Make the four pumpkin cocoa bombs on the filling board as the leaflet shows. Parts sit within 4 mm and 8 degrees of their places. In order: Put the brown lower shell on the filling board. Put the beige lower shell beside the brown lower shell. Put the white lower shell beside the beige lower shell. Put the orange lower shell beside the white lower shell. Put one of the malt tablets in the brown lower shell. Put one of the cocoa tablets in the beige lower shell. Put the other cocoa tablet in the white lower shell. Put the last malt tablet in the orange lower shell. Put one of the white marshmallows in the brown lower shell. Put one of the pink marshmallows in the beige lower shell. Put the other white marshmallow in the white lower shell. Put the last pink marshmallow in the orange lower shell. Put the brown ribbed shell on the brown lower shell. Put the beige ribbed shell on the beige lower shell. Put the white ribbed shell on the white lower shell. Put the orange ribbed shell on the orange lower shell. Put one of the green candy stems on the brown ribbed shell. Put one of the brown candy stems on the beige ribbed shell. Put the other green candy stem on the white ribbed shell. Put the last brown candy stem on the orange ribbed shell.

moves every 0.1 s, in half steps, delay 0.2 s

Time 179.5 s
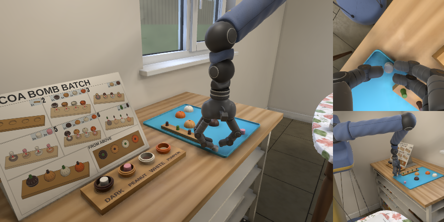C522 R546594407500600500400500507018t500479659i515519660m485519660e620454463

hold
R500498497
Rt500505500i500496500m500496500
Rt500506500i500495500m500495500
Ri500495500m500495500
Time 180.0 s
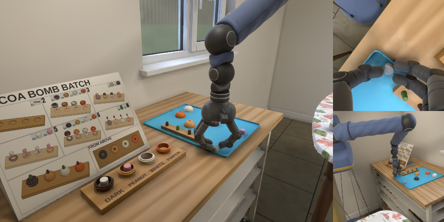C522 R546595407500600500400500507018t500479659i515519660m485519660e620455463

Rt500504500i500495500m500495500
Rt500499499i500499499m500499499
hold
hold
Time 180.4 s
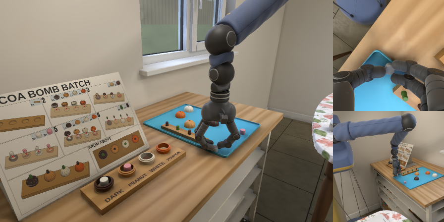C522 R546595407500600500400500507009t500484659i515515661m485515661e620455463

Rt500501500i500499500m500499500
hold
hold
R499482496e503484500
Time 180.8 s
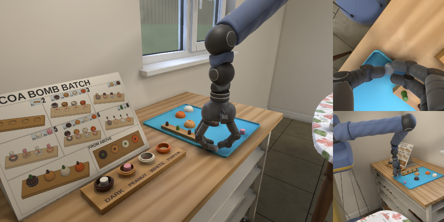C522 R546595407500600500400500507009t500483658i515515660m485515660e620455463

R498464497m500499499
R491440495
R481424489
R458422479e476450488
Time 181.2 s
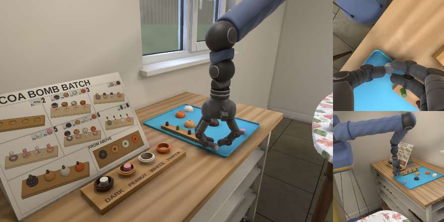C522 R545590407500600500400500507009t500483659i515514660m485514660e620450463

R438436469e448458479
R419460461e429478474
R413482459e417498468
R407494461e416508467
